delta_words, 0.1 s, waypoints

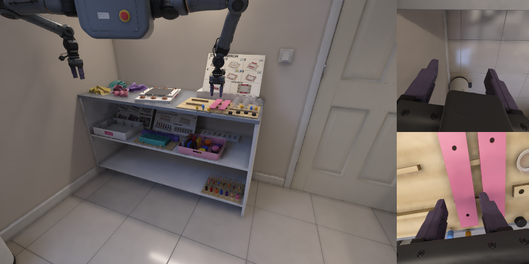R 125 331 1261, 0 100 0, 93 0 -35, 52. L -850 248 1394, 0 100 0, 86 0 -52, 76. Base. Camera 1239, 0 44 90, 100 -1 0

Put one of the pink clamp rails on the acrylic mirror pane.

R left 1 down 53 ccw 1 L right 0 tipaway 0 B500500500
